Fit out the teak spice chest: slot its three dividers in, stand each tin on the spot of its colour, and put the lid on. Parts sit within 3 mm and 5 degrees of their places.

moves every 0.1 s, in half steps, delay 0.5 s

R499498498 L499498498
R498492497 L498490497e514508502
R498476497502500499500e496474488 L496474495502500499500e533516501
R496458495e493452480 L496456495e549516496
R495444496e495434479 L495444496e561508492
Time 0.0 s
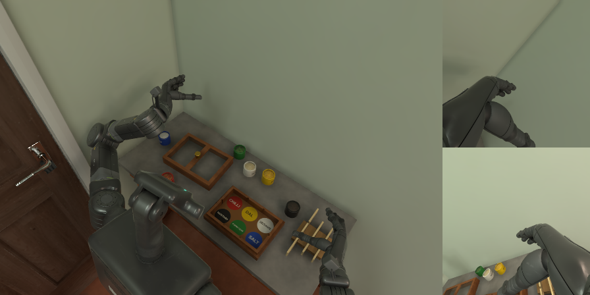C550 R559691344458539582586489549096t515488623i521606624m504606625r487607622l472604602e555742250 L469665460583518553554504416096t515512623i521394624m504394625r487393622l472396602e388707438

R496442498e496432481 L495442496e563500488
R499448498e495438484 L499450498e555496484
R500456500e492446486 L501456502e546494481
R501458502e492448486 L501458502e546494478
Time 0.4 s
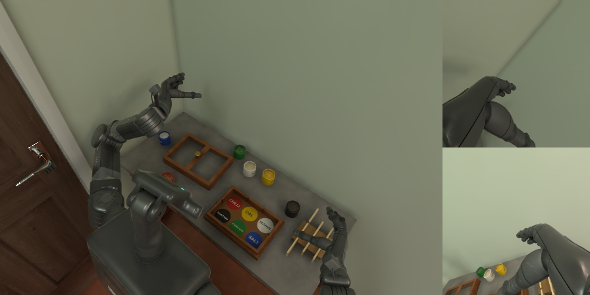C550 R559687344458538582586488549096t515488623i521606624m504606625r487607622l472604602e555740249 L469661459583517553553504416096t515512623i521394624m504394625r487393622l472396602e391708438

R500458503e492444483 L501458502e555496474
R501464502e491448484 L502466503e561504468
R501482502498500501500e488466487 L502482503e563516464
R501494502e491482492 L501496504e553520471
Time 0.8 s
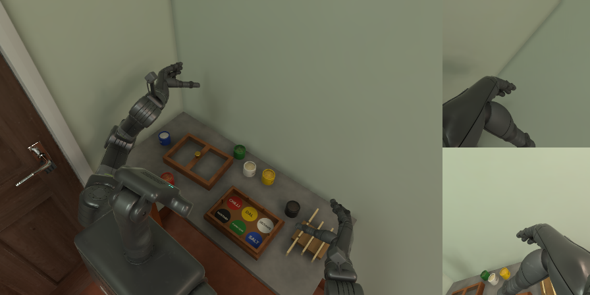C550 R559676344458538582586488549096t515488623i521606624m504606625r487607622l472604602e554726245 L468650459583517553553504416096t515512623i521394624m504394625r487393622l472396602e403708435

L500502503
hold
hold
hold
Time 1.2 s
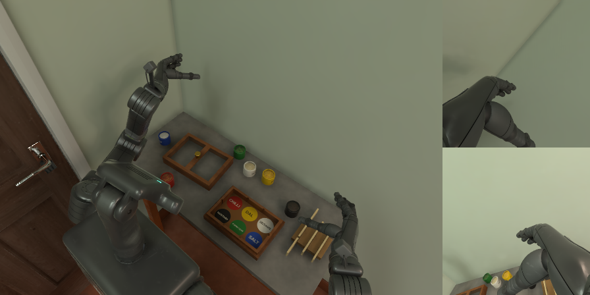C550 R559669344458538582586488549096t515488623i521606624m504606625r487607622l472604602e552715242 L468643459583517553553504416096t515512623i521394624m504394625r487393622l472396602e413707430

hold
Rr500499500
Ri501500500m501500500r500480501l501492504 L497498500498500501500
Ri502500500m502500500r501448487l503463506
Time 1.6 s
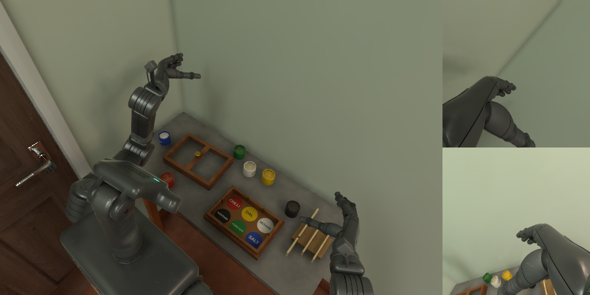C550 R560669344458539582586489549096t515488623i521606624m504606625r487607622l472604602e551713241 L469643460583517553554504416096t515512623i521394624m504394625r487393622l472396602e420710426

Rr502437457l507439486
Ri502500500r502456447l507444457
Rr502484459l505472452
Rr501498486l501496470
Rr500500498l500501493
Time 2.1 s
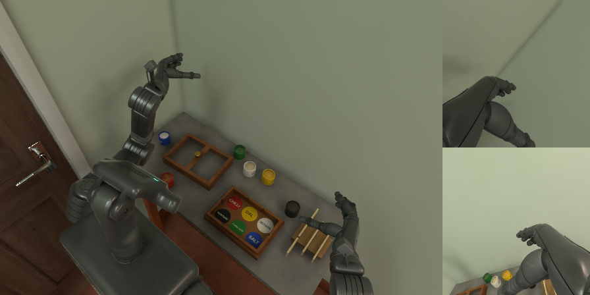C550 R560669344458539582586489549096t515488623i522605624m504606625r487595623l472600605e551713241 L469643460583518553554504416096t515512623i521394624m504394625r487393622l472396602e420710427

Rt500502501i500494501m500497500r500500497l500500497
Rt500508501i500489501m500492500l500500498
R498496501t500511501i500486501m500488500
Rt500512501i500488500m500488500
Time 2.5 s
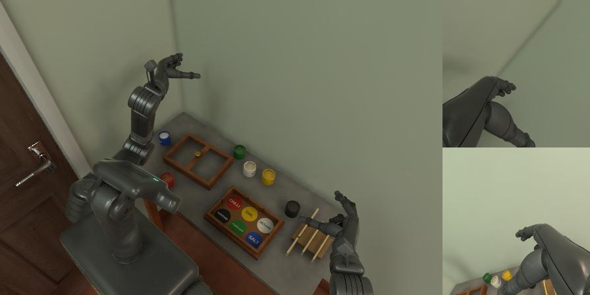C550 R559669344458539582586489549096t515488623i524605624m506606625r490540570l479538565e551713241 L469643460583518553554503416096t515512623i521394624m504394625r487393622l472396602e420710427

Rt500512500i500489500m500488500
Rt500512500i500489500m500488500
Rt500512500i500489500m501488500
Rt500512500i500489500m501488500
Rt500511500i500488500m500488500
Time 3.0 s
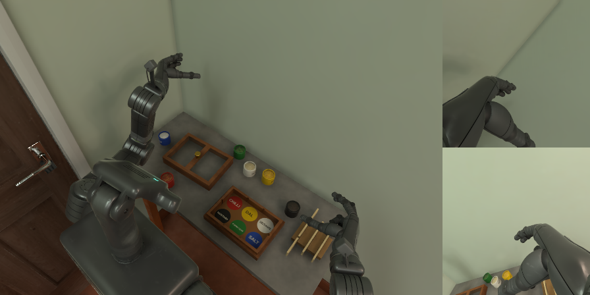C550 R559669344458539582586489549087t515495624i524595626m506599625r490540567l479539559e551713241 L469643460583518553554503416096t515512623i521394624m504394625r487393622l472396602e420710427

Rt500510500i500487500m500488500
R497496500t500510500i500494500m500488500
Rt500510500i500494500m500495500
Rt500505500m500495500
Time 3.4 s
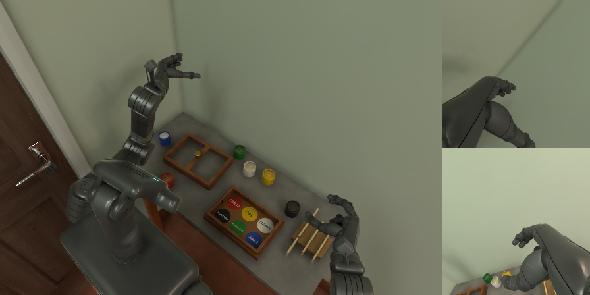C550 R560669344458539582586489549058t515509624i524581626m506584625r490540566l479539559e551713241 L469643460583518553554503416096t515512623i521394624m504394625r487393622l472396602e420710427

Rt500504500
Rt500503499i500497499m500497499
Rt501512497i499494498m500494498r500500498l500500498
R496498501t500502500i500501500m500499500r500500499l500500501
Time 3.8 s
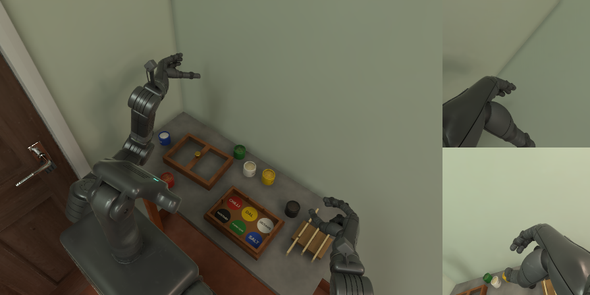C550 R559668344458539582586489549032t515522625i524567626m506569625r490540566l479539559e551713241 L469643460583518553554503416096t515512623i521394624m504394625r487393622l472396602e420710427

R492496503502498503500i500502501l500500501
R486494505503494508500r500500501
R478494507506490515500i500501500e498502501
R467490509508486521500m500501500e499502498
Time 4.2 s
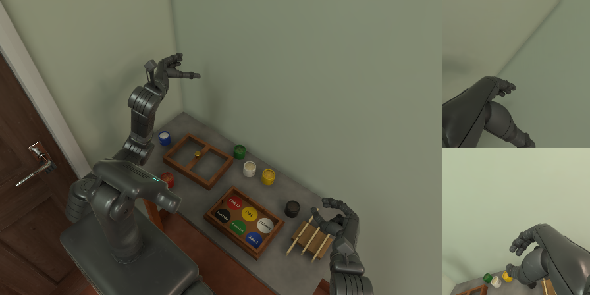C550 R559668344458539582586489549021t515528624i524563626m506564625r490540566l479539559e551713241 L469643460583518553554503416096t515512623i521394624m504394625r487393622l472396602e420710427

R458486511511482529500e497502500
R454480512513478535500e498504501
R448476511517476542500e498508504
R447470509517474552500e498510504
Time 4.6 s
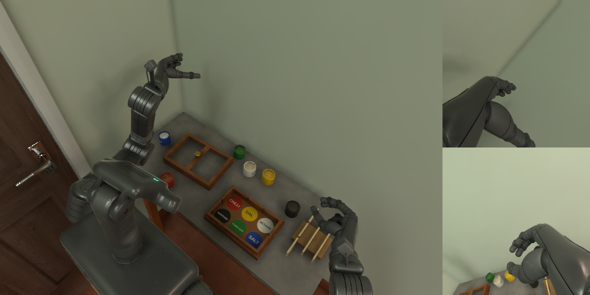C550 R558668345456537582586490551018t515531624i524564626m506563625r490540566l478539560e552713241 L469643460583518553554503416096t515512623i521394624m504394625r487393622l472396602e420710427

R449464505517470560500e498508504
R453456500517468567500e498508504
R460452497516468575500e496510505
R471446494515466581500e498512507
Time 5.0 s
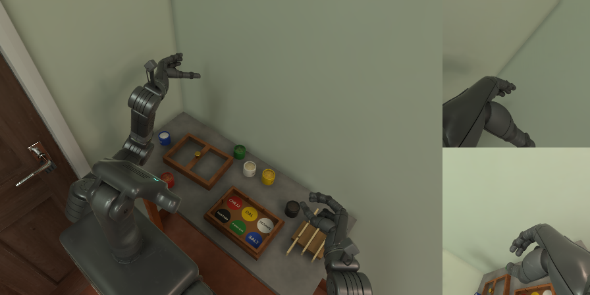C550 R550665347441521578580502560019t515530624i524564625m506564625r490540566l478539560e551713241 L469643460583518553554504416096t515512623i521394624m504394625r487393622l472396602e420710427

R485446494514466589500e496512508
R504448495510464597500e496512508
R522456496505464601500e496512508
R538466501503464605500e496514508
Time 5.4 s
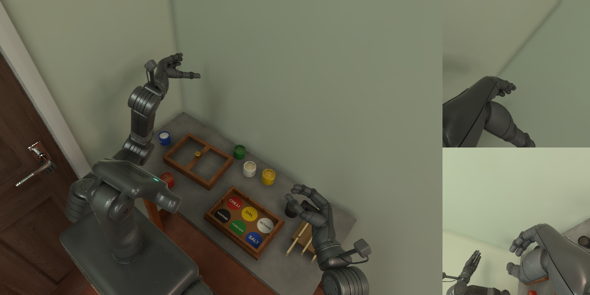C550 R539656348425483564560523577019t515530624i524564625m506564625r490540566l478539560e551715242 L469643460583518553554503416096t515512623i521394624m504394625r487393622l472396602e420710427

R552480509498466608500e496514508
R563498518495466614500e495512506
R569520526490466614500e495512506
R572544536486466615500e495514506
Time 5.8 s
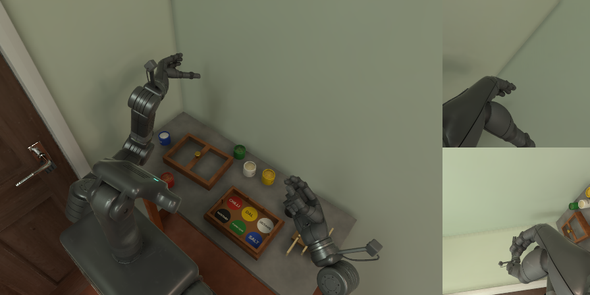C550 R536644346439434543519540589019t515530624i524564625m506564625r490540566l478539560e550717243 L469643460583518553554503416096t515512623i521394624m504394625r487393622l472396602e420710427

R569564543483468615500
R565586551478470618500
R562610556473474622500e498508511
R556626555468482621500
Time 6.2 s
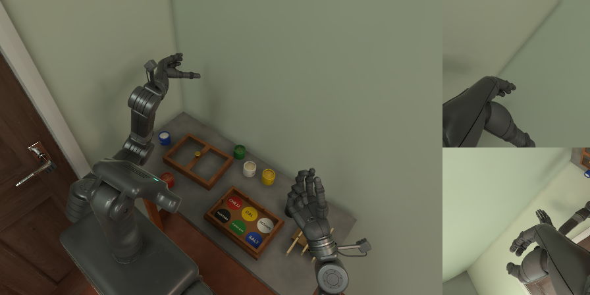C550 R549638347495406534466534588019t515530624i524564625m506564625r490540566l478539560e550719245 L469643460583518553554503416096t515512623i521394624m504394625r487393622l472396602e420710427

R544638549464490616500
R530636537461496606500
R515630524463500595500
R501622512463504585500 L499498498
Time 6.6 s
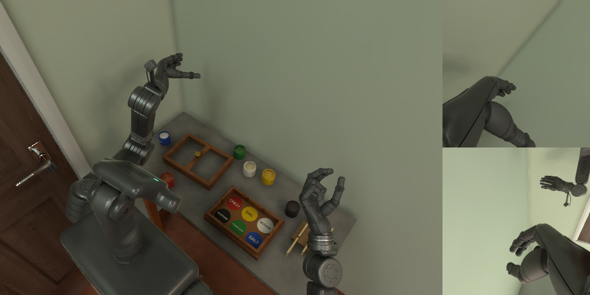C550 R566652356555434550432498573019t515530624i524564625m506564625r490540566l478539560e549722247 L469643460583518553554503416096t515512623i521394624m504394625r487393622l472396602e420710427

R488614504463504577500e503504518
R478600497464504569500e505502516
R470588490466506562500
R466576488468506554500
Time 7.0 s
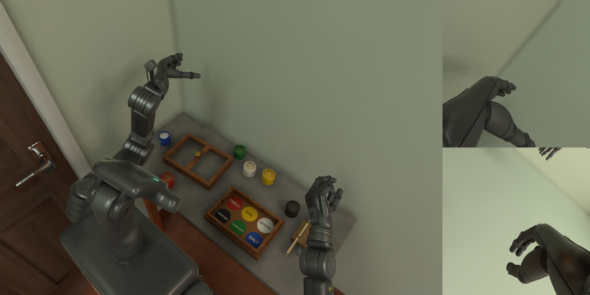C550 R577683367577505564443461572019t515530624i524564625m506564625r490540566l478539560e550722250 L469643460583518553554503416096t515512623i521394624m504394625r487393622l472396602e420710427

R466562485472504546500
R471550484476504538500
R474540485480504530500
R478528487482502523500
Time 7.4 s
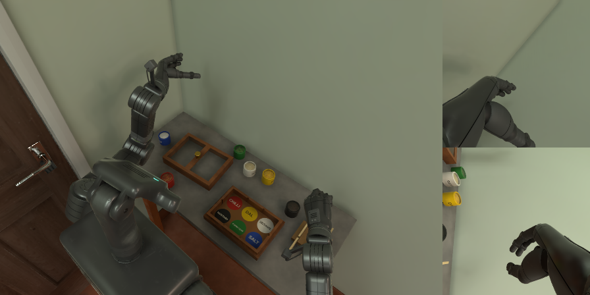C550 R575709368559560553469456584019t515530624i524564625m506564625r490540566l478539560e551723253 L469643460583518553554503416096t515512623i521394624m504394625r487393622l472396602e420710427

R484516489489502516500
R491508494493502508500
hold
hold
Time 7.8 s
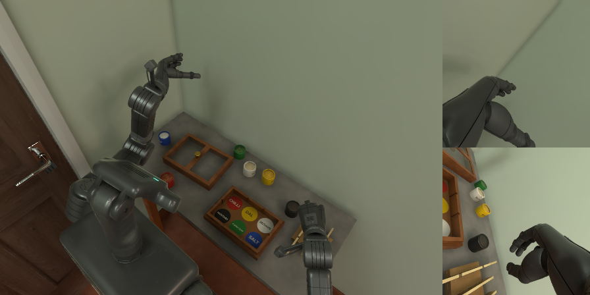C550 R568724365536586537486466593019t515530624i524564625m506564625r490540566l478539560e552722255 L469643460583518553554503416096t515512623i521394624m504394625r487393622l472396602e420710427

R500498500500498500500
R503500500498492501500
R505504504495484504500
R510508507491476504500
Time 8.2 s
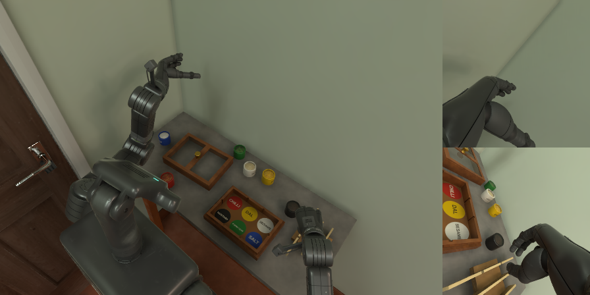C550 R564729362525593528492473596019t515530624i524564625m506564625r490540566l478539560e552722255 L469643460583518553554503416096t515512623i521394624m504394625r487393622l472396602e420710427

R512510509488470507500
R513510510488466507500
R511512512488466507500
R511512512488466507500
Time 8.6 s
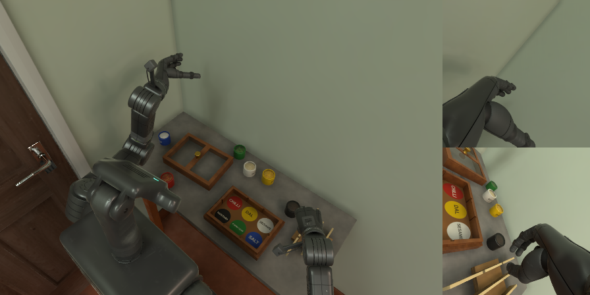C550 R564729363524593528490474596019t515530624i524564625m506564625r490540566l478539560e553722256 L469643460583518553554503416096t515512623i521394624m504394625r487393622l472396602e420710427

R511514512488466507500
R513514510488466507500
R513516510488466507500
R511516512489466508500
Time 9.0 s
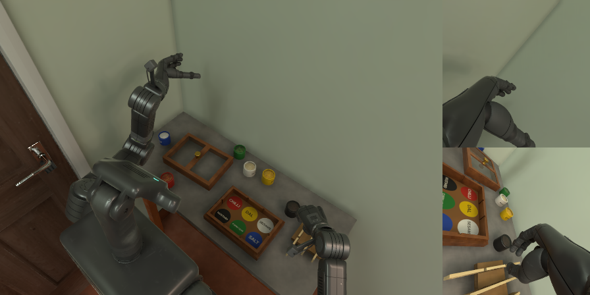C550 R566732364515596524471481594019t515530624i524564625m506564625r490540566l478539560e556719261 L469643460583518553554503416096t515512623i521394624m504394625r487393622l472396602e420710427

R508518511488468507500
R507518510489472506500
R508518507491476504500
R506520505492482503500
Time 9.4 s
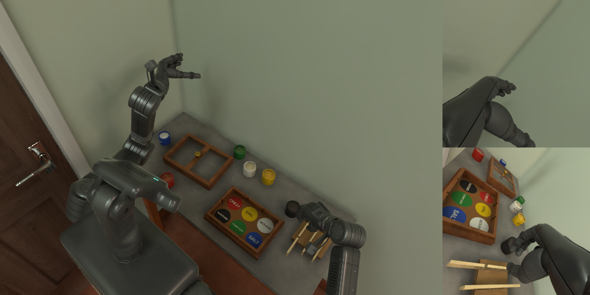C550 R569735367505598518450487586019t515530624i524564625m506564625r490540566l478539560e559717270 L469643460583518553554503416096t515512623i521394624m504394625r487393622l472396602e420710427

R505522504494488502500
R501516502498494501500
hold
hold
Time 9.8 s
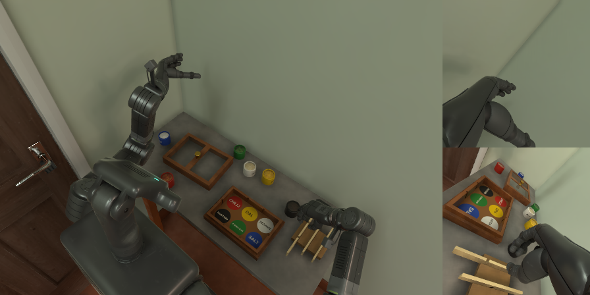C550 R571739369496599510433490573019t515530624i524564625m506564625r490540566l478539560e560715282 L469643460583518553554503416096t515512623i521394624m504394625r487393622l472396602e420710427

hold
hold
hold
R500496497
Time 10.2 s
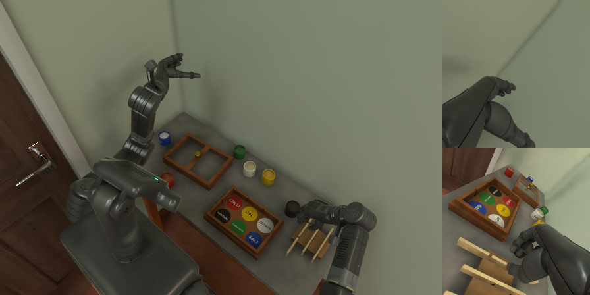C550 R572744370493600505426491567019t515530624i524564625m506564625r490540566l478539560e560715288 L469643460583518553554503416096t515512623i521394624m504394625r487393622l472396602e420710427

hold
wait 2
R497526500
R497550500
R496560498
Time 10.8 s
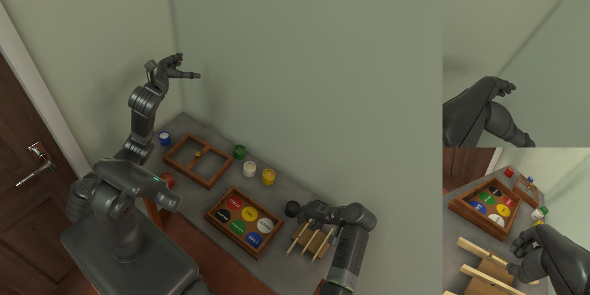C550 R572744370493600506426491567019t515530624i524564625m506564625r490540566l478539560e560715288 L469643460583518553554503416096t515512623i521394624m504394625r487393622l472396602e420710427

R497546500499500498500
R496528498
hold
hold
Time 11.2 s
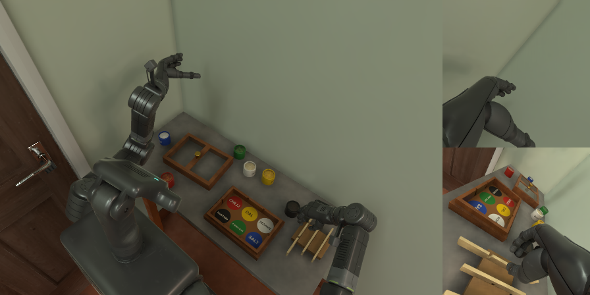C550 R572745370494600506426491567019t515530624i524564625m506564625r490540566l478539560e560715287 L469643460583518553554503416096t515512623i521394624m504394625r487393622l472396602e420710427

hold
Rt500505500i500495500m500495500
hold
Rt500505500i500495500m500495500
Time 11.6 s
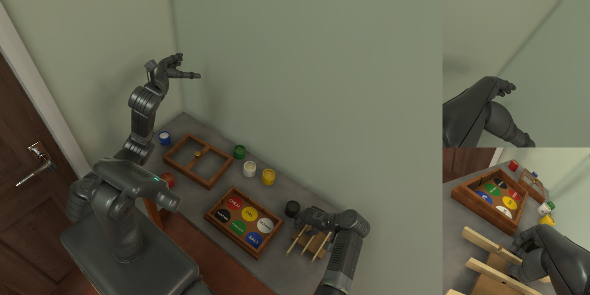C550 R571755369494600505426492567019t515530624i524564625m506564625r490540566l478539560e558719287 L469643460583518553554503416096t515512623i521394624m504394625r487393622l472396602e420710427

Rt500505500i500495500m500495500
Rt500504500i500495500m500495500
Rt500505500i500495500m500495500
Rt499500500i500494500m500499500
Rt500505498i499498499m500498499l500500499
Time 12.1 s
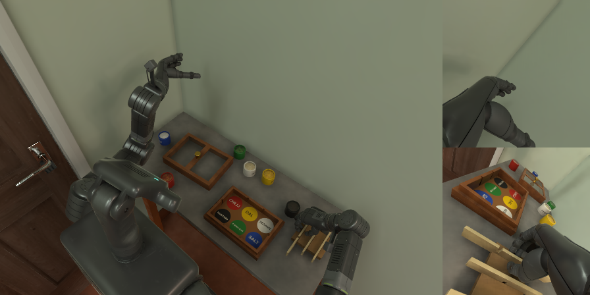C550 R571755369494600505426492567012t515533625i524560625m506561625r490540566l478539560e558719287 L469643460583518553554503416096t515512623i521394624m504394625r487393622l472396602e420710427

Rt501514495i498495497m499494497r500501498l501500498
Rt502522491i498492495m499491495r500500497l501500497
R497484500t503522491i498490496m499490495
R496460501501502502500r500500497l501500497
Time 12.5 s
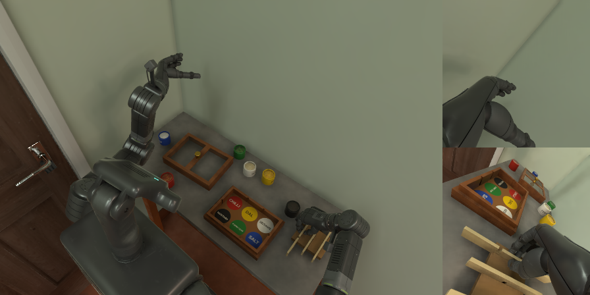C550 R571755369494600505426492567004t515537625i524556626m507556626r490540566l478539560e558719287 L469643460583518553554503416096t515512623i521394624m504394625r487393622l472396602e420710427

R486440501506510501500m499490495r500500497
R471438501508522501500t502520492l501500498
R460450503511532502500r500500497l500500498
R455468503513536500500
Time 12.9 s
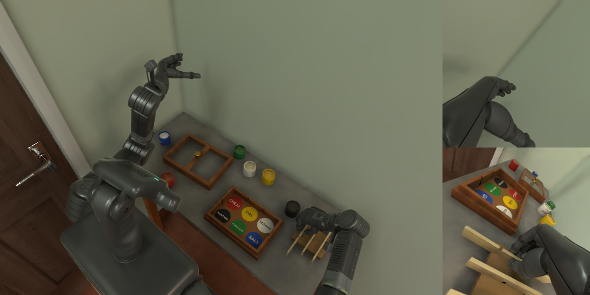C550 R571755369494600505426492567001t515539624i523555625m506555625r490540565l479539558e558719287 L469643460583518553554503416096t515512623i521394624m504394625r487393622l472396602e420710427

R454480505513536500500r500500497l500500498
R452486506514536502500
R453492507514536502500r500501498l500501498
R454494505514536502500
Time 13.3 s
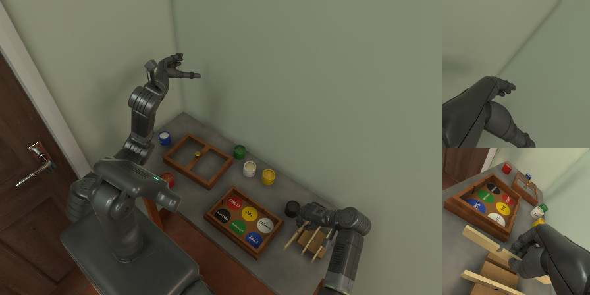C550 R569746370494599509431490572001t515539624i524555625m506555625r490540561l479539555e559718284 L469643460583518553554503416096t515512623i521394624m504394625r487393622l472396602e420710427

R452496506514536502500
R452496506514536502500i498489495r499501499l500501499
R452498506513534500500
R452498506513534500500
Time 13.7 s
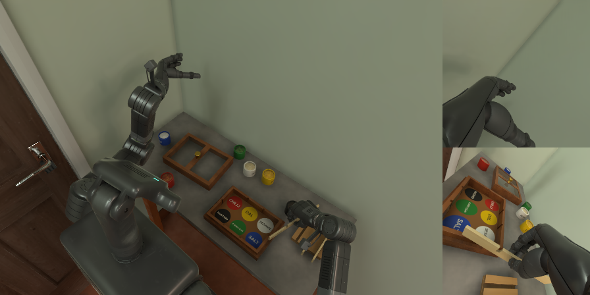C550 R560741372497598519451482586001t515539624i524555625m506555625r491540558l479539553e556722273 L469643460583518553554503416096t515512623i521394624m504394625r487393622l472396602e420710427

R450498507516536501500t503520492i497490496r500502499l500501500
R450496507516536501500
R452496506513536500500
R453496507513536500500
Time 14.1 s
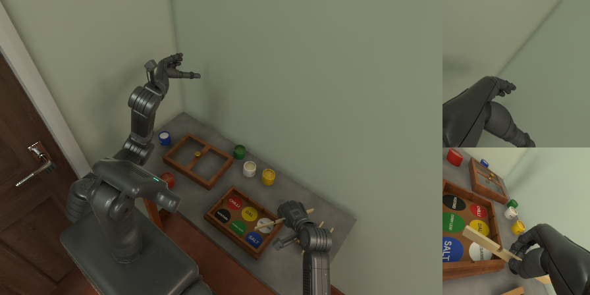C550 R550740373502596528475473593001t515539624i524555625m506555625r490541557l479540552e551728266 L469643460583518553554503416096t515512623i521394624m504394625r487393622l472396602e420710427

R453498507513536500500
R453498507513536500500
R455498506513538500500
R453500507514538499500
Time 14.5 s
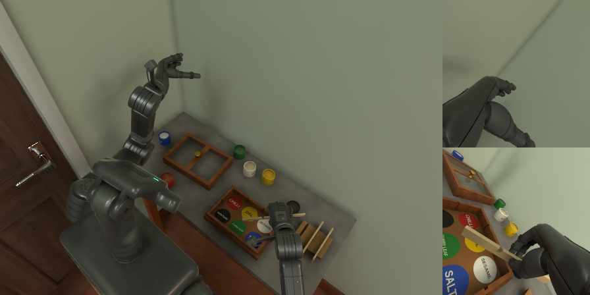C550 R541740375509593537498463593001t515539624i524555625m506555625r490542556l478542551e542737265 L469643460583518553554503416096t515512623i521394624m504394625r487393622l472396602e420710427

R455502506514536499500e399534522
R456504508513534500500e419522518
R462506506512532499500e440512517
R466510505510528500500e458506514
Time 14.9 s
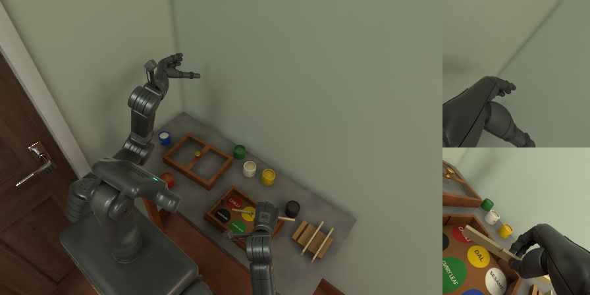C550 R531740377518589541522455587001t515539624i524555625m506555625r490543556l478542551e525749270 L469643460583518553554503416096t515512623i521394624m504394625r487393622l472396602e420710427

R472514503507524500500e479504508
R480520503507518500500e498500504
R487516502504510499500e507500500
Re504500499
